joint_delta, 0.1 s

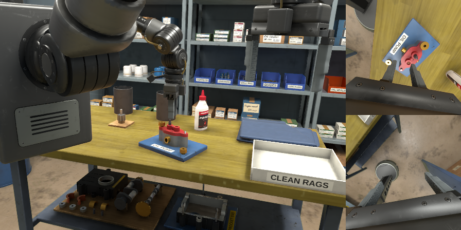R joints 5 135 7 122 -72 43 130, 329 -481 1348, 0 0 -100, 0 -100 0, 110. L joints 112 -5 -129 74 -56 31 -67, 589 39 1122, 0 0 -100, 85 52 0, 36. Torso joints 888. Camera -160 -701 1422, 68 67 -28, 71 -71 3

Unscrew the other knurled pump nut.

L508527491516505499196500
